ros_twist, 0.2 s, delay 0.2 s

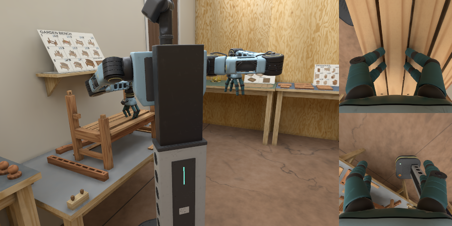R 218 -470 410, 0 0 -100, -100 0 0, 112, tips 19 -66 131, 19 66 131, -19 66 131, -19 -66 131. L 532 128 230, 0 -1 -100, 70 71 -1, 38, tips 18 26 130, 19 -28 131, -19 -28 131, -19 27 131. Base. Camera -915 273 648, 92 -27 -27, -29 -96 -3

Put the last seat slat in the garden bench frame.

right_twist: {linear: {x: 0.000, y: 0.000, z: 0.000}, angular: {x: 0.00, y: 0.00, z: 0.00}}
right_gripper: {position: 0.112}
right_thumb: {thumb_x: 0.000, thumb_y: 0.000, thumb_z: 0.000}
right_index: {index_x: 0.000, index_y: 0.000, index_z: 0.000}
right_middle: {middle_x: 0.000, middle_y: 0.000, middle_z: 0.000}
right_ring: {ring_x: 0.000, ring_y: 0.000, ring_z: 0.000}
left_twist: {linear: {x: 0.000, y: 0.000, z: 0.000}, angular: {x: 0.00, y: 0.00, z: 0.00}}
left_gripper: {position: 0.049}
left_thumb: {thumb_x: 0.000, thumb_y: 0.029, thumb_z: 0.001}
left_index: {index_x: 0.000, index_y: -0.025, index_z: 0.003}
left_middle: {middle_x: 0.000, middle_y: -0.026, middle_z: -0.003}
left_ring: {ring_x: 0.000, ring_y: 0.024, ring_z: 0.000}
cmd_vel: {linear: {x: 0.000, y: 0.000}, angular: {z: 0.00}}
